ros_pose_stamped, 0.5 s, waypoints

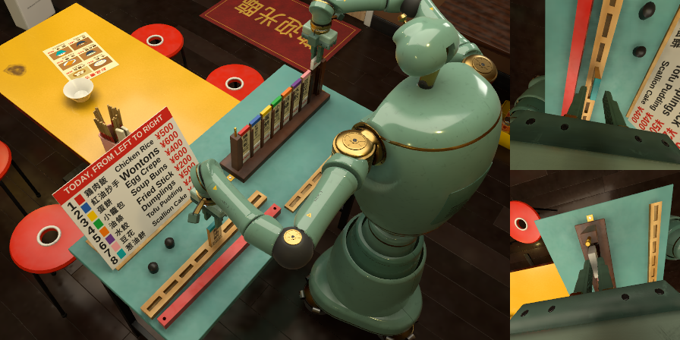R 537 -64 1022, 0 0 -100, -97 -24 0, 11. L 249 569 949, 0 0 -100, 97 24 0, 31. Base. Camera -372 894 2119, 47 -36 -80, -60 -80 1
right_pose: {position: {x: 0.5371, y: -0.0639, z: 1.0225}, orientation: {x: 0.788, y: -0.616, z: 0.001, w: 0.001}}
right_gripper: {position: 0.0108}
left_pose: {position: {x: 0.2491, y: 0.5687, z: 0.9488}, orientation: {x: -0.616, y: -0.787, z: -0.002, w: 0.001}}
left_gripper: {position: 0.0308}
base: {forward: 0.0000, left: 0.0000, turn_left: 0.000}

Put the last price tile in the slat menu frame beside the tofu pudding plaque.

right_pose: {position: {x: 0.5375, y: -0.0644, z: 0.9785}, orientation: {x: 0.788, y: -0.616, z: 0.001, w: 0.004}}
right_gripper: {position: 0.0000}
left_pose: {position: {x: 0.2502, y: 0.5690, z: 0.9224}, orientation: {x: -0.616, y: -0.788, z: -0.005, w: 0.003}}
base: {forward: -0.0002, left: 0.0000, turn_left: 0.000}
